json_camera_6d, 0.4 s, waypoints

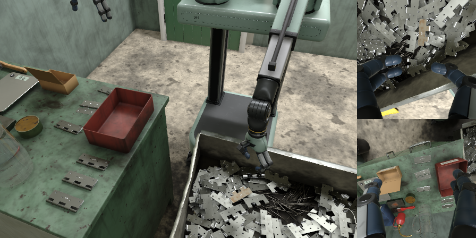R -295 -360 898, 1 72 69, 84 36 -40, 126, tips 0 -75 146, 12 74 147, -12 74 147. L 281 166 1006, 10 80 59, -47 -49 73, 49, tips 0 33 131, 12 -32 132, -12 -32 132. Camera 1054, -4 -71 -71
{"right": {"position": [-0.295, -0.360, 0.898], "rotation": [0.539, -0.589, 0.603, 0.842, 0.364, -0.397], "gripper": 0.126, "thumb": [0.000, -0.075, 0.146], "index": [0.012, 0.074, 0.147], "middle": [-0.012, 0.074, 0.147]}, "left": {"position": [0.281, 0.166, 1.006], "rotation": [-0.878, 0.349, -0.328, -0.469, -0.490, 0.735], "gripper": 0.049, "thumb": [0.000, 0.033, 0.131], "index": [0.012, -0.032, 0.132], "middle": [-0.012, -0.032, 0.132]}}

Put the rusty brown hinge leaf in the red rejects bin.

{"right": {"position": [-0.293, -0.307, 0.950], "rotation": [0.539, -0.589, 0.603, 0.842, 0.364, -0.397], "gripper": 0.126, "thumb": [0.000, -0.075, 0.146], "index": [0.012, 0.074, 0.147], "middle": [-0.012, 0.074, 0.147]}, "left": {"position": [0.284, 0.219, 1.058], "rotation": [-0.878, 0.349, -0.328, -0.469, -0.490, 0.735], "gripper": 0.049, "thumb": [0.000, 0.034, 0.131], "index": [0.012, -0.033, 0.131], "middle": [-0.012, -0.033, 0.131]}}
